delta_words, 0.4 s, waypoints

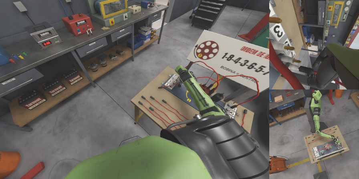R 431 577 585, 71 52 47, -54 -3 84, 18, tips 15 24 124, 15 70 125, 6 44 74, -10 40 66. Base. Head -18 56. Camera 698, 0 83 56, 100 0 0

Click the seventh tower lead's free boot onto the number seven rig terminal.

R right 1 down 1 near 1 close 12t499509500i500489500m500500500r500500500 B500500499
